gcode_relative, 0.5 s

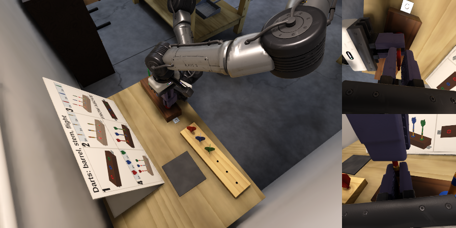R 517 192 69, 91 40 0, 40 -91 0, 7. L 518 192 121, -1 0 -100, 99 16 -1, 13. Camera 687 592 702, -21 -47 -86, -86 50 -6

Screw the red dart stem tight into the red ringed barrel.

T1 G91 G1 X0.0 Y0.0 Z0.0 A0.0 B0.0 C0.0 S0.3
T2 G91 G1 X0.0 Y0.0 Z0.0 A0.0 B0.0 C1.3 S0.0
